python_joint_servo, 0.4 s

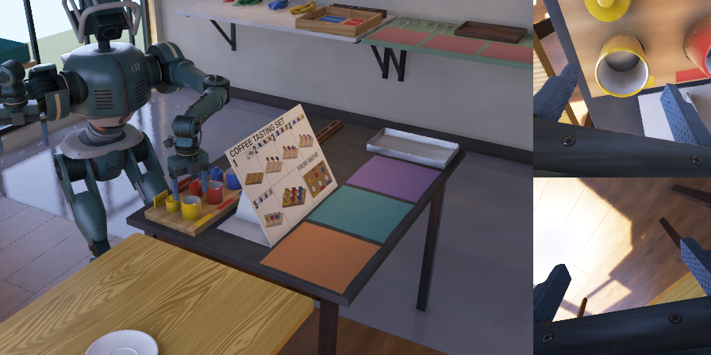R joints 141 88 -107 125 -68 116 -123, 284 -374 261, -1 -1 -100, 25 97 -1, 110. L joints 90 3 -89 55 89 -91 50, 558 -3 107, 0 0 -100, 6 100 0, 83. Torso joints 286. Base. Camera 1982 -775 1007, -71 52 -47, 59 80 0
right.servo_j([2.456, 1.528, -1.870, 2.177, -1.181, 2.030, -2.151])
right.gripper.move(0.110)
left.servo_j([1.571, 0.047, -1.555, 0.968, 1.560, -1.585, 0.866])
left.gripper.move(0.083)
torso.move(0.286)
base.move(0.000, 0.000, 0.000)

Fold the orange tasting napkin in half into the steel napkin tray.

right.servo_j([2.430, 1.530, -1.848, 2.180, -1.185, 2.028, -2.151])
left.servo_j([1.571, 0.047, -1.561, 0.970, 1.564, -1.581, 0.866])
torso.move(0.289)
